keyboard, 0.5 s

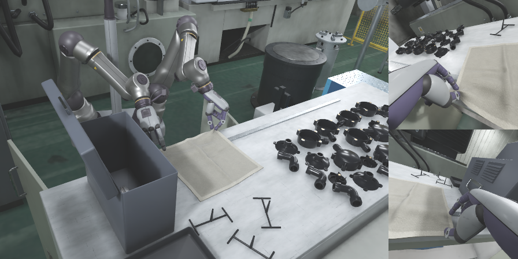R -69 724 920, 33 92 -20, 14 -26 -96, 15, tips 17 25 137, 25 77 138, 6 36 99, -11 30 89. L 140 719 1057, -7 97 -22, -98 -3 20, 0, tips 19 -42 135, 23 -59 136, 5 -32 79, -11 -28 71. Camera 764, 4 57 82, 100 -8 0

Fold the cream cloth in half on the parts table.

R> a8 f9 w10 k12 q19 j3
